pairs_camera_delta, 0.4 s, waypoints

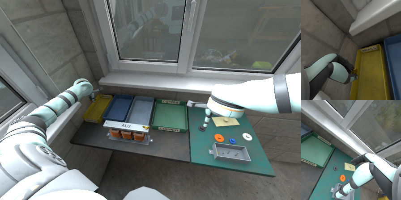R 224 63 473, 3 72 69, 49 -62 62, 81, tips 13 -10 103, 18 89 104, 3 90 105. L -383 2 818, 4 72 69, 56 56 -62, 6, tips 13 -30 105, 18 -48 105, 3 -48 105. Base. Camera 683, -3 -72 -69

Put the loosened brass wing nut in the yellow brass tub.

R: position x=+0 y=+0 z=+0 | L: position x=+1 y=+55 z=+58 rotation rx=+0.3 ry=-7.5 rz=-6.5 grip=-6 thumb thumb_x=+2 thumb_y=-13 thumb_z=-5 index index_x=-1 index_y=+9 index_z=-4 middle middle_x=+0 middle_y=+5 middle_z=-2 | base forward=+0 left=+0 turn_left=+0.0
